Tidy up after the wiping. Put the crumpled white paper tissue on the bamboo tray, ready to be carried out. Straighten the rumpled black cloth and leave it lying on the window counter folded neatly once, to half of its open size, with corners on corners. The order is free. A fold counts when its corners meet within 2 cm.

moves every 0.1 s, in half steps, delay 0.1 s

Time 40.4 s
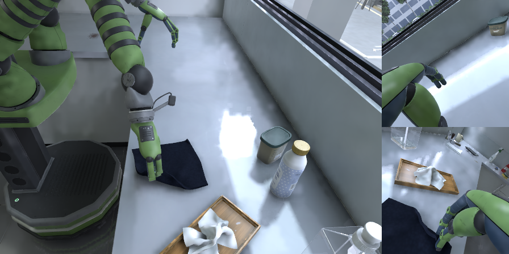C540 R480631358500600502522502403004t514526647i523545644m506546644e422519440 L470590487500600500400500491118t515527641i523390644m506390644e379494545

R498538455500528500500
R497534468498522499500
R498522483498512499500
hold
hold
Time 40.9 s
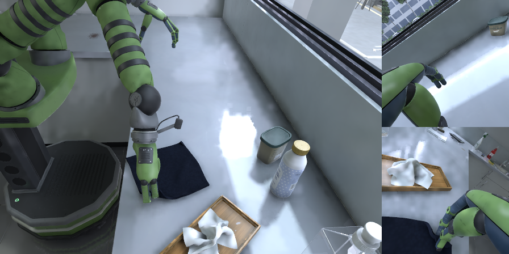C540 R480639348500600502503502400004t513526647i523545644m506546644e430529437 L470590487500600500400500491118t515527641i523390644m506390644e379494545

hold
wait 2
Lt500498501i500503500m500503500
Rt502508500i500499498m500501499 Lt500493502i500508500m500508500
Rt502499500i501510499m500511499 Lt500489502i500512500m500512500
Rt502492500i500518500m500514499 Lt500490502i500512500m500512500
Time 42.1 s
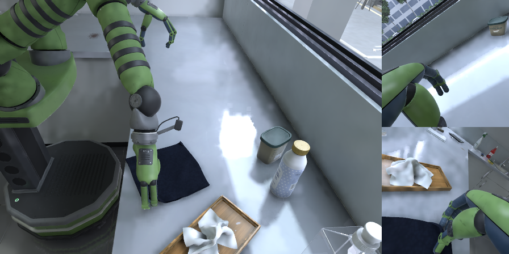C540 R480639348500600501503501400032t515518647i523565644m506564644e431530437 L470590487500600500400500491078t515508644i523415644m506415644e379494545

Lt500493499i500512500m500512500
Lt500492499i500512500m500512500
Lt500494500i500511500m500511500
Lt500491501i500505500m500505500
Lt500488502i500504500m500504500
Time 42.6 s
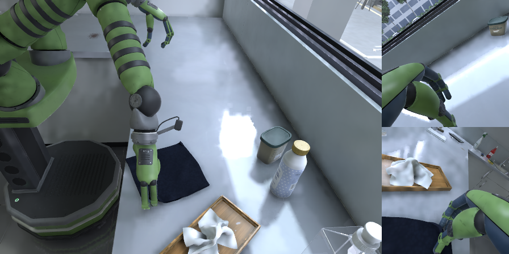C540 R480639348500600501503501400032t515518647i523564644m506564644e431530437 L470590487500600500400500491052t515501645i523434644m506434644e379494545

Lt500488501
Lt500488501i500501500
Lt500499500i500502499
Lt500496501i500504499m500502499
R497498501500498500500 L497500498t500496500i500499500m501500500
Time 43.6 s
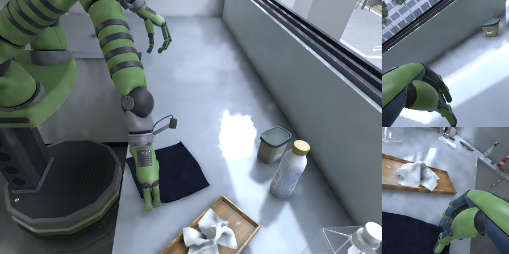C540 R480639346500600501521501402032t515518647i523564644m506564644e428525432 L469594477500600500400500493028t515480647i523439643m506437643e381495540

R496490486499458497500 L490534409501508498500t500501500
R497488489499460497500 L490534409499508497500
R498486492499458497500 L490534409499508497500
R497486494499458497500 L489534411499508497500
R499486495499458497500 L489534411499508497500
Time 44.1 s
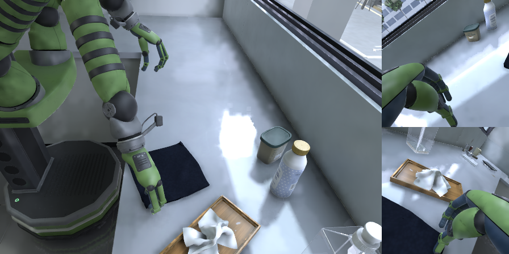C540 R480637343501600500552500415032t515518647i523564644m506564644e420516417 L467602456502600500400502500031t515482647i523437643m506436643e387500525

R498484496499460497500 L487534410499506497500
R497484498499460497500 L488532408499506497500
R496482500499460497500 L490534409499508497500
R496482500499458497500 L490532409498508499500
R496484502501460498500 L491532416498508499500
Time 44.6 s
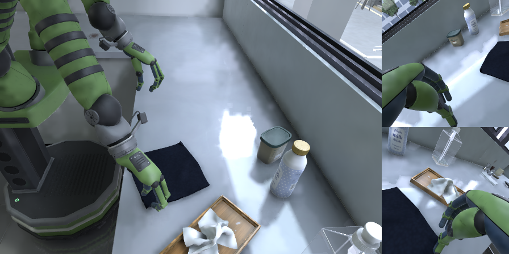C540 R480634342503600500577498437032t515518647i523564644m506564644e407509398 L465611434503600500400503506031t515482647i523437643m506436643e391508509

R496486502501464498500 L490528421498506499500
R495488504501468498500 L491526431499506497500e512538451
R495490504499472497500 L492522438499506497500e511536458
R495492504499474497500 L492520445499506497500
R494494506501474498500 L492520445
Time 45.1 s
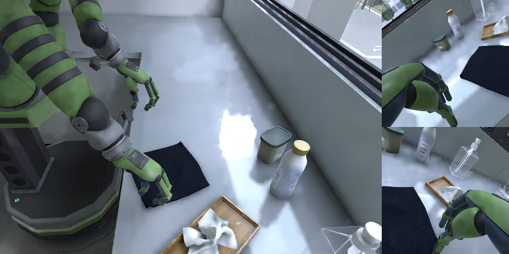C540 R480632342504600500592497460032t515518647i523564644m506564644e393509379 L463617416504600500401504511031t515482647i523437643m506436643e393517496

R494494506501476498500 L494520446498504499500
R493494508501476498500 L492520445498506499500
R494496510501474498500 L492520445499506497500
R493498508501470498500 L491522439499506497500
R492498507499468497500 L491526431499504497500
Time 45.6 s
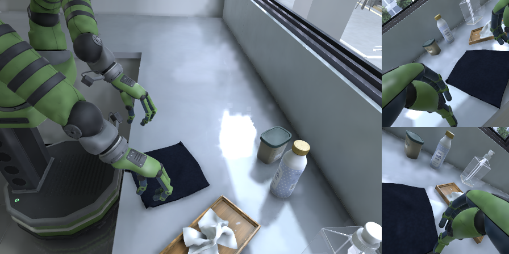C540 R479631343504600501598496480032t515518647i523564644m506564644e382513365 L462622403505600500401505515031t515482647i523437643m506436643e394525487

R491496508499466497500e449550429 L492528426498504499500
R490496513499462497500e450556430 L491528423498506499500
R490498513502460497500e451566428 L492526429499506497500
R489500512502458497500e454572432 L493524436499506497500
R489502512501458498500e460574438 L492520445
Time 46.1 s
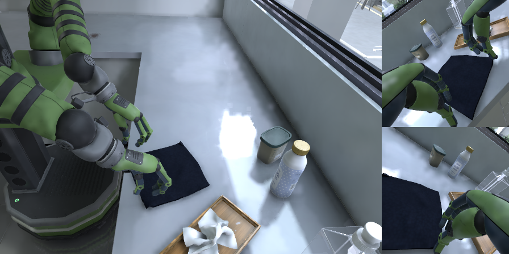C540 R477632345505600501599494510032t515518647i523564644m506564644e370524349 L460629386506600499402506519031t515482647i523437643m506436643e394538475

R488502514499458497500e466576443 L493516457498504499500
R491500511499468497500 L495510472
R494500506 L498504487
R498498503500494500500
hold
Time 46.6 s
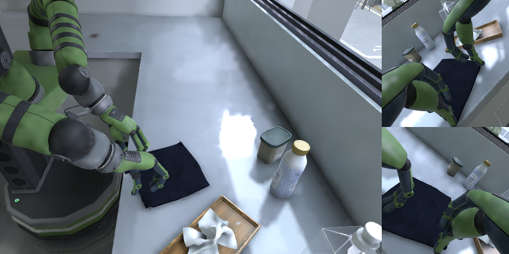C540 R475632347507600502594493533032t515518647i523564644m506564644e363537339 L460632377506600499402506521031t515482647i523437643m506436643e393548469

hold
hold
R496496502
L496496502
L495494504
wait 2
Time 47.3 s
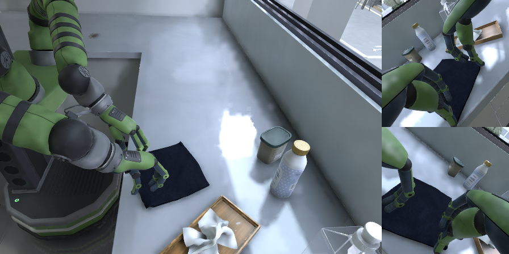C540 R475632347506600502594493534032t515518647i523564644m506564644e363537339 L459632378506600499402506521031t515482647i523437643m506436643e393548469

hold
R500520500 L502520501
R500540500 L504540500501500503500
R501548498500498500500 L505552499
R501538498 L505542499501498503500
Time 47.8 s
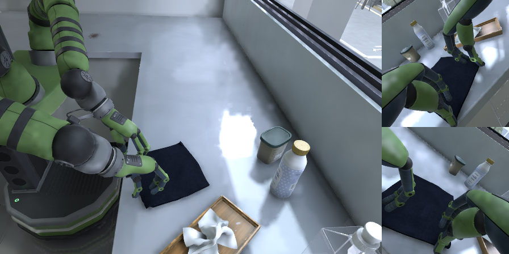C540 R475637347506600502594493534032t515518647i523564644m506564644e364540338 L460637377505600499402505521031t515482647i523437643m506436643e394550468

R500522500 L502524501
hold
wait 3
Rt500501500
Rt500503500i500497500m500497500 Lt500497500i500502501m500503501
Rt500508500i500492500m500491500 Lt500492499i500507500m500508500
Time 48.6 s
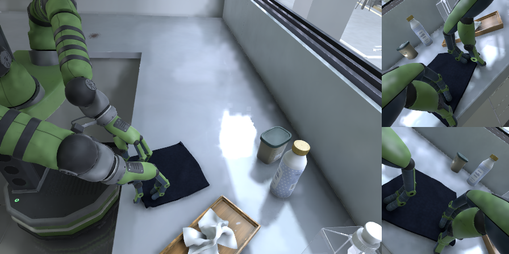C540 R476641347506600502594493535032t515517647i523564644m506564644e365543337 L461641377505600499402505520031t515482647i523437643m506436643e394554467

Rt500501500i500498500m500499500 Lt500499500i500501500m500501500
Rt500506500i499497499m500499499 Lt500494500i500504499m500502499
Rt500511500i499495498m500497499 Lt500490500i499507498m500504498
Rt501515500i499492498m500495499 Lt500486500i499509498m499506499
hold
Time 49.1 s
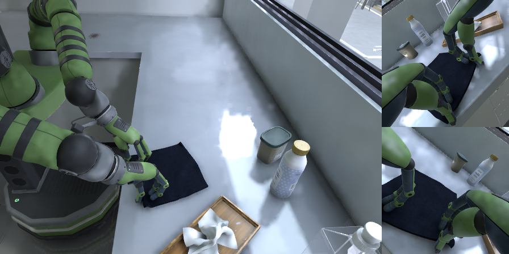C540 R476641347506600502594493535019t515525647i522558643m506559643e365543337 L461641377505600499402505520018t515474647i523443643m506441643e394554467

Rt501509500i500494499m500495499 Lt501491500i499506499m500505500
Rt500507499i500494499m500495499 Lt501492499m500505499
Rt500507499 Li499506499
R498494503t500508499i499494498m500496499 L499494502t501492499m500504499
R502470504t500506500i499495499m500497500 L502470504t500494500i500505499
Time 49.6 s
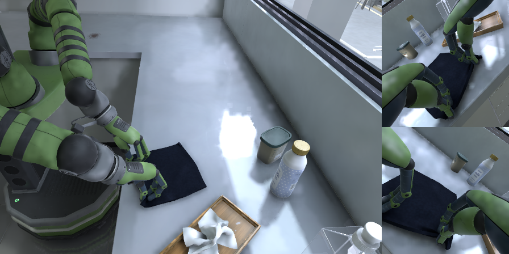C540 R476641347506600502594493535003t515534646i523552642m506553642e365543337 L461641377505600499402505520004t515466647i522448643m506447643e394554467

R508444507t500504500i499497500 L508444507t500496500i500504499m500503500
R519430511t500502500i500498500 L518428513t500498500i500503500m500502500
R524436514t500501500i500499500m500499500 L524434514t500499500i500501500
R519458511 L519458511t500499500m500501500
R509480505t500500499 Lt500499500
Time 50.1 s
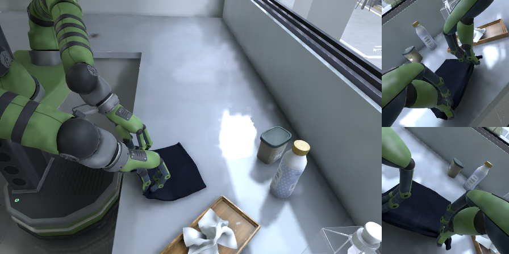C540 R479631348506600503594493535003t515533646i523551643m506551643e366538340 L464631379505600499402505520004t515468646i523449643m506448643e395550469

Ri500499500 Lt500499500
Lt500500499
Rm500499500 Li500499500
hold
Li500501500
Li500501500
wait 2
R518486513 L518488513
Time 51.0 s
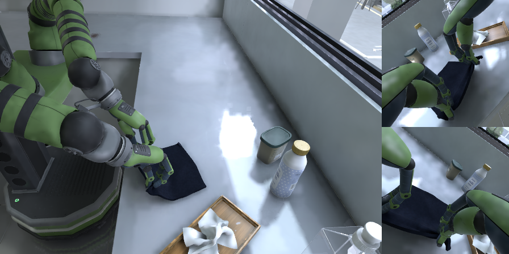C540 R480629349506600502594493535003t515533646i523551644m507551643e367537340 L465628379505600499402505520005t515468646i523449644m506448644e396550470

R538476522499500502500 L541478521497500501500
R556472530498500503500 L559474529
R561476530498500503500 L563480531
R563486531498500503500 L563490531498500499500
R561496530498500503500e564520514 L563498531
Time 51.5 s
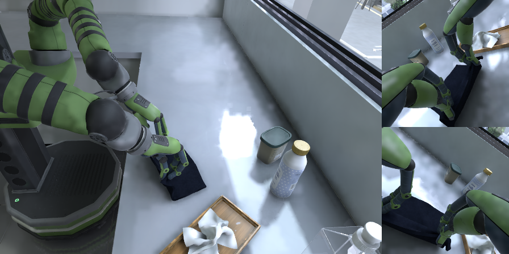C540 R491625353504600502594495535003t515533646i523551644m507551643e376536343 L476625384504600498402504520005t515468646i523449644m506448644e400551473

R561512530498500503500 L561512530497500498500
R556528527498500503500 L557526528
R549540523 L551538524497500498500
R539546520496500502500 L543544522
R526546515 L529544517
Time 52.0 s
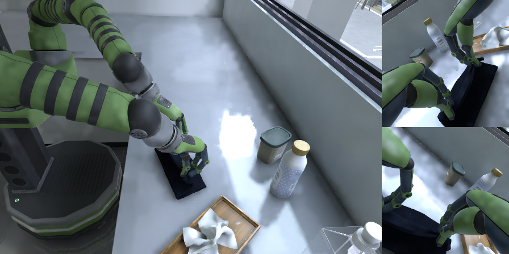C540 R504630359501600501594499535003t515533646i523551644m507551643e390541346 L490630390505600496402505520005t515468646i523449644m506448644e406559475

R518538513 L520540514498500499500
R508524507500500500500 L509524508
hold
hold
hold
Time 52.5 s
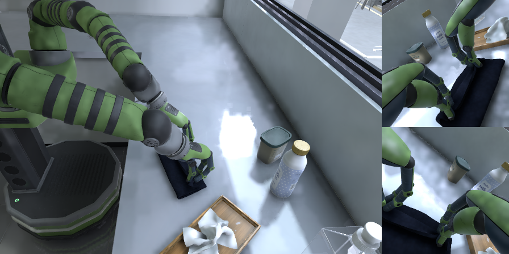C540 R508637361500600500594500535003t515533646i523551644m507551643e396546347 L495637391505600495402506520005t515468646i523449644m506448644e409565476

R497498501
hold
L496498502
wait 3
R483470497 L472476496e498476503
R468444491 L448454486
R446428481 L429440475
R434436474 L425448473
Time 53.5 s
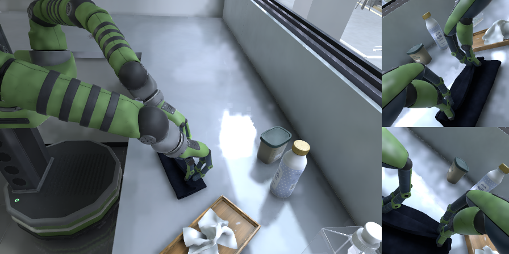C540 R506633360500600500594500535003t515533646i523551644m507551643e393543347 L491634390505600495402506520005t515468646i523449644m506448644e408560477

R428458468 L428466473
R437478473 L438480476
R479494493 L479494493
R528502516 L526504515
R558514531e556532507 L555514529
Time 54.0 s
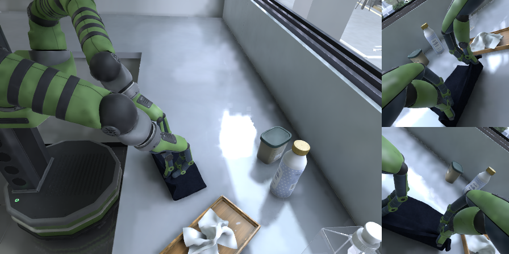C540 R492624354500600500594500535003t515533646i523551644m507551643e381535346 L477626384506600495402506520005t515468646i523449644m506448644e402550475

R558528531e559540506 L556524530499500502500
R546538524 L546530524
R536544521 L541534521
R528544516 L531534518
R518542513 L523532513
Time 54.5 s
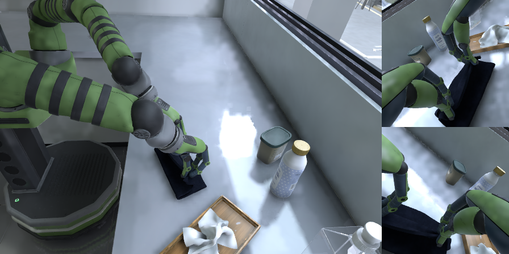C540 R505631360500600500594500535003t515533646i523551644m507551643e393542347 L489632389505600495402505520005t515468646i523449644m506448644e407559477

R508524507 L511520509
hold
R499498502
hold
hold
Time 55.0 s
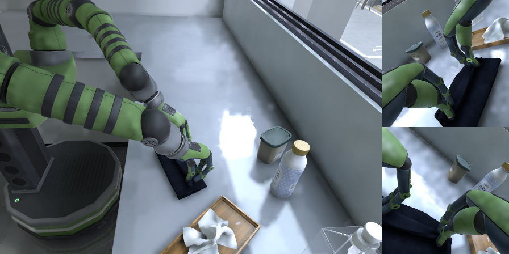C540 R507637361500600500594500535003t515533646i523551644m507551643e396546347 L492637391505600495402506520005t515468646i523449644m506448644e409563477

Rt500499500 Lm500501500
Rt500495500i500503500m500503500 Lt500504500i500497500m500497500
Rt500488501i500510501m500510501 Lt500511500i500490500m500491500
Rt500484500i500515500m500514500 L498498503t500516500i500486500m500486500
Rt500487500m500512500
Li500494500
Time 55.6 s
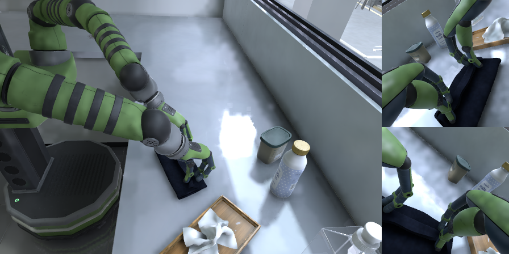C540 R508638361500600500594500535023t515522647i523560644m507560644e396546347 L492637391505600495402506520022t515476647i523440644m506440644e409563477

hold
hold
R500494504 L498494503
R511480509 L509480512499500497500
R521462512 L522462522
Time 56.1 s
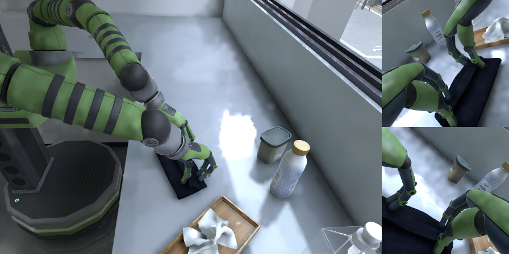C540 R508637361500600500594500535035t515516647i523566644m507567644e396546347 L493637391505600495402506520034t515482647i523434644m506434644e409563477

R520438509 L518438533
R512422503 L504424537
R499418497 L488418537
R493430496 L484430532501500503500
R493456496 L486458520
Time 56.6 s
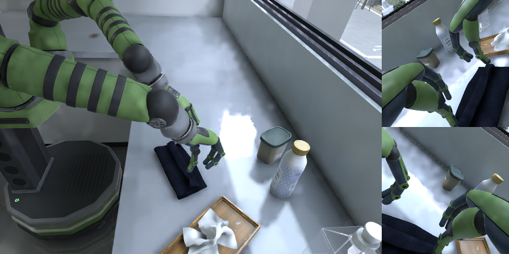C540 R511624362500600500594500535035t515516646i523566644m507567644e397541350 L495624397506600495402507520034t515483647i523434644m506434644e410551483

L492480509
hold
hold
hold
hold
hold
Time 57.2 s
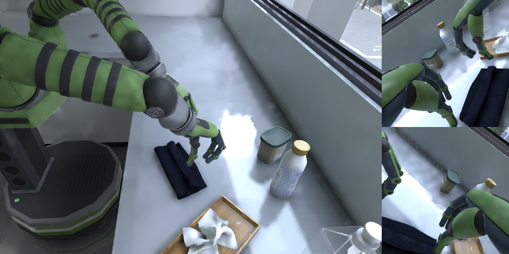C540 R511619361500600500594500535035t515516647i523566644m507567644e396539351 L494618400505600495402506520034t515483647i523434644m506434644e409547485

R482508492t500506500i500495500m500494500 L484510488t499494500i500505500m500506500
R465520480t500512500i500489500m500489500 L469522473t499488500i500511500m500512500
R454530471t500512500i500489500m500488500e467510474 L457530462t500489500i500512500m500512500
R453532473t500502500i500499500m499499500e468512472 L457530462t500495500i500505500m500506500e488520472
R457536478t500506500i499497499m499498499 L460534465t500501500e490522473
R463538481t499500500i500499500m500499500 L464540470t500497500i500502499m500502499e490526473
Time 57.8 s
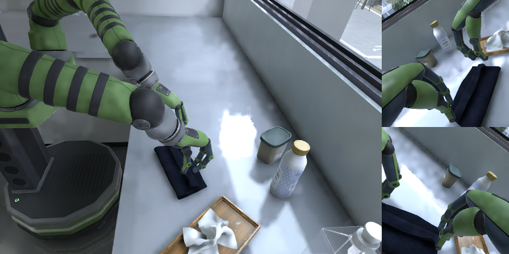C540 R504624357500600500594500535014t515527647i523556644m506556644e390539347 L488623394505600495402506520011t515472647i523445644m506446644e407549481

R474546485t500505500i500495499m500496499 L474548478t500499500i500502500m500501500e492530474
R486550492t500508500i500495499m500496499 L487552486t500498500i500502500m500501500e498536480
R507544504t500499499i500501500m500501500 L510548503t500493500i499504499m500503499
R526532515t500502500i500499500m500499500 L527538513t500499500i500501500m500501500
R542514524t500496500i500501501m500500501 L543520525t500502499m500499500
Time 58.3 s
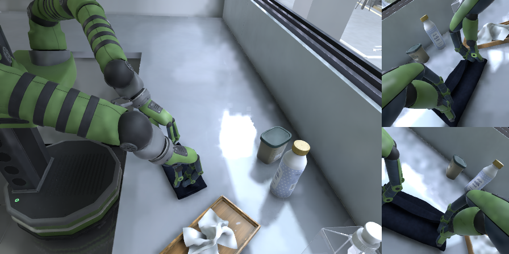C540 R499635354500600500594500535005t515533647i523552643m506553643e388544344 L483635389505600495402506520007t515469647i523447643m506447644e406555477

R549504528 L551506527
R553498528 L555500529m500499500
R551494527 L552494530t500501500
R539480520 L535478527
R525460512 L517458523
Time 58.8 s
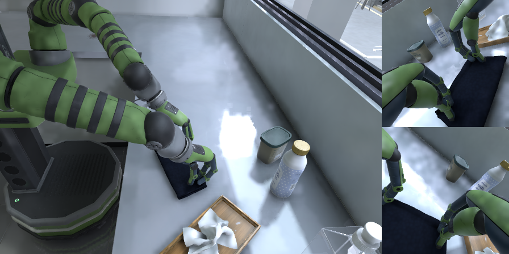C540 R511637359500600500594500535009t515529647i523553644m506553644e399548348 L495638394504600495402505520008t515470646i523448643m506447644e411563479

R510444503 L498440520
R501438498 L489438519
R498440496 L487438518
R495446497 L488446514
R497466498 L492464509
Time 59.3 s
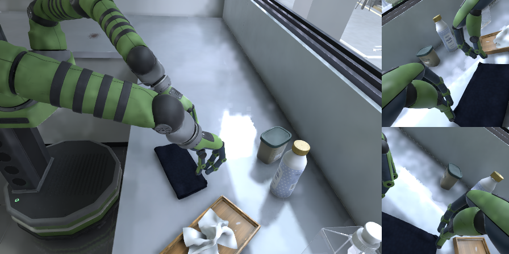C540 R514626360500600500594500535009t515529647i523553644m506553644e400544350 L497626399505600495402506520009t515470646i523447643m506447644e411554483

L494484506
R499496502
hold
hold
hold
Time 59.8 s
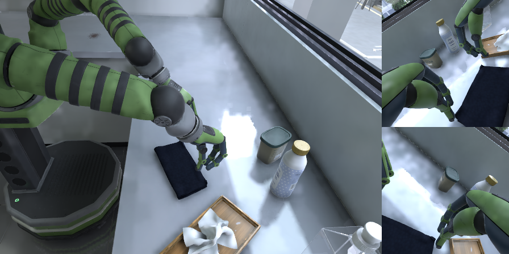C540 R514622360500600500594500535009t515529647i523553644m506553644e399543351 L496622400505600495402506520009t515470646i523447643m506447644e411550484

hold
R488518500 L497520498
R479538497 L495542493
R474554492e490526481 L490558490
R477554492 L485554489
R484548495 L487546495
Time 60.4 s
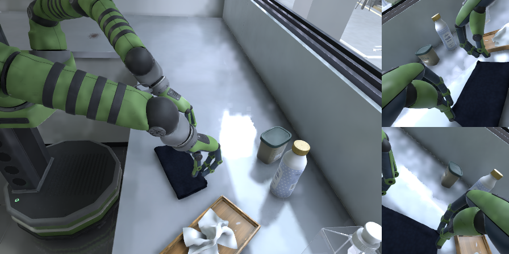C540 R511630358500600500594500535009t515529647i523553644m506553644e398544349 L495630398505600495402505520009t515470646i523447643m506447644e411554483

R496540500 L495536501
R509530508 L505528507
R523520513 L508522509
R523512513 L508516507
R515508511 L504510505
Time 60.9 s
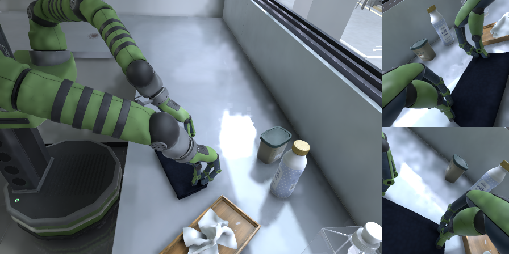C540 R513638359500600500594500535009t515529647i523553644m506553644e400549348 L496638398505600495402505520009t515470646i523447643m506447644e411558481

R504504505 L501506503
hold
hold
R499496502 L498496503
R499480502 L498480503
R497460501t500500499 L496460502
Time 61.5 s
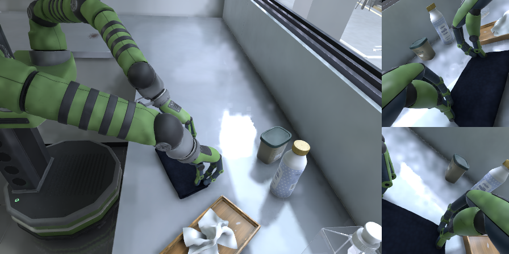C540 R514639360500600500594500535009t515529647i523553644m506553644e402551349 L496639398505600495402506520009t515470646i523448643m506447643e412559481

R495438497 L490440506e499470513
R493428492 L483428509
R490426485t500499500 L479426513
R489432482 L477432512
R490456485 L481454510
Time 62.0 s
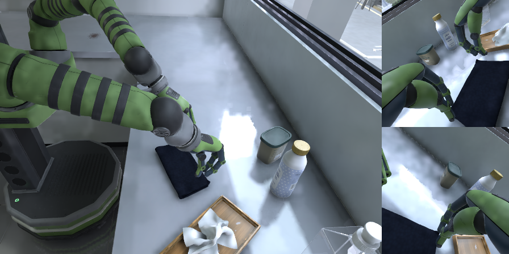C540 R514627358500600500594500535007t515531646i523553644m506553644e399545350 L494627400505600495402506520009t515470646i523447643m506447643e411550485

R494478494
R497494501
hold
hold
hold
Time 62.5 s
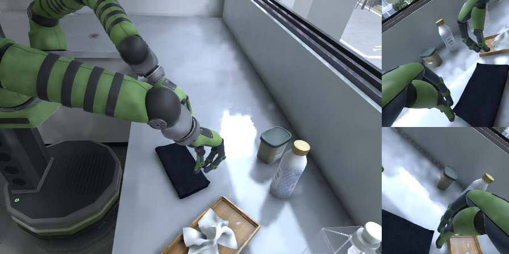C540 R513621356500600500594500535008t515530646i523553644m506553644e397543350 L492621401505600495402506520009t515470646i523447643m506447643e410545486

hold
R483490502t500494500i500505500m500505500 L477488524t500506500i500494500m500495500
R465482501t500488500i500511500m500511500 L456480549t500512500i500488500m500489500
R447470500t500484500i500514500m500514500e456472488 L435468573t500515500i500485500m500486500
R438466499 L426468584t500512500
R436466500 L421468589e458398568
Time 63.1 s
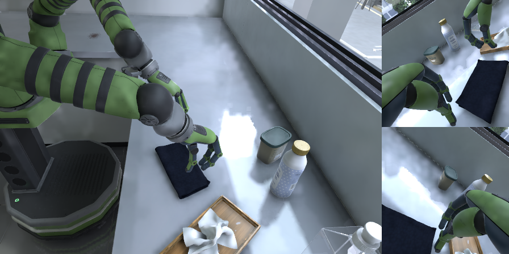C540 R508619356500600500594500535028t515520647i523563644m506563644e393539349 L486619408505600495402506520029t515480647i523436643m506437643e406533493

R433466501 L420468590m500498500
R436466500 L423466590
R438466499 L422466587
R443470499 L426468584
R447474500 L429472579
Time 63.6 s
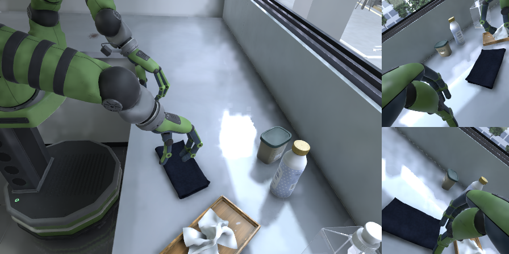C540 R494612356500600500594500535039t515514646i523568644m506568644e379529349 L470612426505600495402506520041t515487646i523431644m506431644e394510508

R453476501 L439474571
R461478500 L449478556
R474486501 L468486535
L486494517
hold
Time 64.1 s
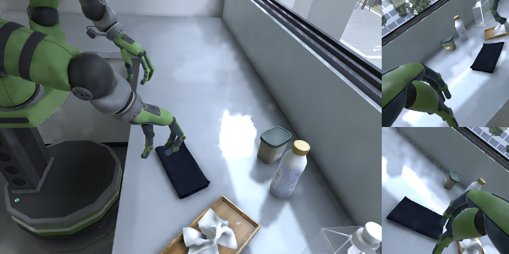C540 R483606356500600500594500535040t515514646i523568644m506568644e370522351 L456606443505600495402506520041t515487646i523431644m506431644e384500520

R497496501
hold
hold
hold
hold
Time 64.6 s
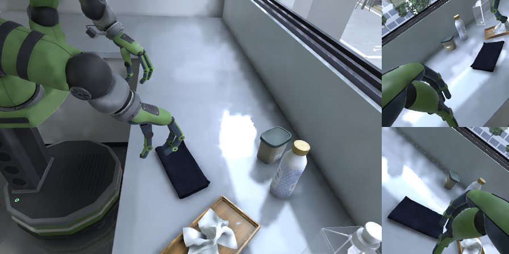C540 R483606356500600500594500535040t515514646i523568644m506568644e370522351 L456606444505600495402506520041t515487646i523431644m506431644e384499521

hold
hold
hold
hold
hold
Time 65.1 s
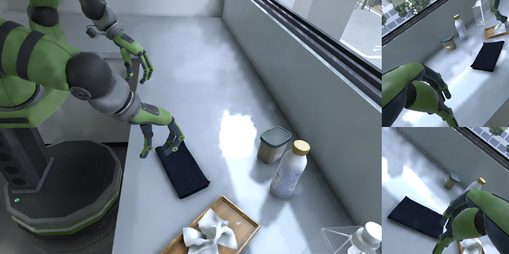C540 R483606356500600500594500535040t515514646i523568644m506568644e370522351 L456606444505600495402505520041t515487646i523431644m506431644e384499520

hold
